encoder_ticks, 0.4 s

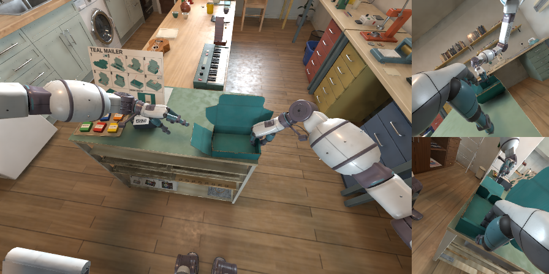R joints 46 44 -44 97 83 -72 -59, 600 -178 833, 0 0 -100, 1 100 0, 0, tips 22 47 152, 26 70 153, 9 56 79. L joints 92 58 -117 87 3 56 54, 592 215 901, -1 -62 -78, 0 78 -62, 75, tips 22 8 153, 22 -119 155, 8 -55 93. Torso joints 537. Base. Head 8 55. Camera 139 10 1504, 57 8 -82, 14 -99 0
2567,2548,1551,3148,2996,1234,1379,0,22,47,152,26,70,153,9,56,79,3093,2704,711,3034,2080,2684,2668,75,22,8,153,22,-119,155,8,-55,93,537,0,0,2048,2140,2674

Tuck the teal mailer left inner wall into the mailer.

2567,2547,1549,3145,2996,1234,1374,0,26,78,139,30,43,140,9,56,79,3085,2705,714,3036,2083,2677,2661,52,22,-9,154,22,-102,155,8,-55,93,537,0,0,2048,2139,2673
